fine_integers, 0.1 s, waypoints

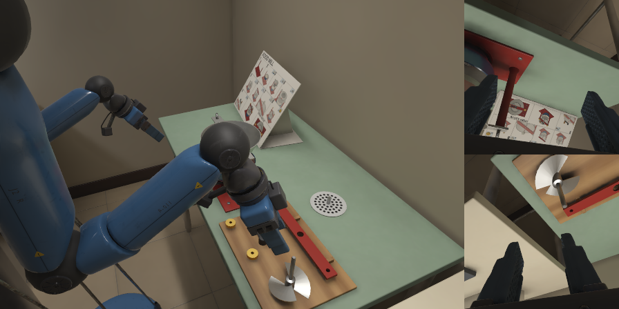R 393 -350 257, 34 -24 -91, 58 82 0, 44. L 394 270 187, 56 4 -83, -6 100 0, 94. Base. Camera 108 -618 721, 46 67 -58, 82 -58 -2
39267,-35047,25733,8248,25970,-1830,4387,39411,26955,18703,-782,25412,291,9400,0,0,0

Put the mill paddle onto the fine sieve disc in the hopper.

40300,-34614,24526,8500,25772,-1907,4387,39581,26933,18618,-783,25426,286,9400,-7,16,-1
